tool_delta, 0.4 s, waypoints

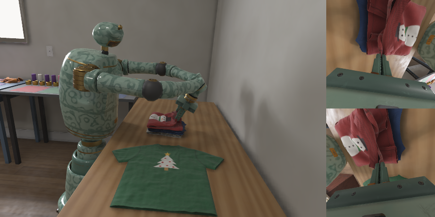R 99 388 1068, -43 90 10, 89 44 -11, 2. L 113 386 1209, -43 90 3, -90 -43 10, 3. Base. Camera 501, 1 30 95, 100 -5 0

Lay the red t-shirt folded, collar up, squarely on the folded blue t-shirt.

R499520518504500500498 L500480518496500500498 B500500500
